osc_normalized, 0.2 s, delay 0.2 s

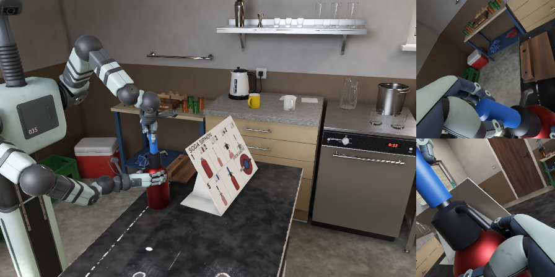R 446 206 158, 0 99 -14, 100 0 0, 75, tips 13 -2 105, 19 82 105, 5 89 105, -10 91 102. L 447 214 298, -1 0 -100, 71 -70 -1, 22, tips 11 -21 104, 20 -56 106, 4 -54 105, -9 -37 47. Base. Camera 1128 -721 788, -39 83 -40, 91 42 -2

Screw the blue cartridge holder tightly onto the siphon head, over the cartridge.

[0.000, 0.000, 0.000, 0.000, 0.000, 0.000, -0.49, 0.000, 0.000, 0.000, 0.000, 0.000, 0.000, 0.000, 0.000, 0.000, 0.000, 0.000, 0.000, 0.003, 0.005, -0.001, -0.001, -0.002, -0.622, 0.83, 0.000, 0.000, 0.000, 0.000, 0.000, 0.000, 0.000, 0.000, 0.000, 0.000, 0.000, 0.000, 0.000, 0.000, 0.000]
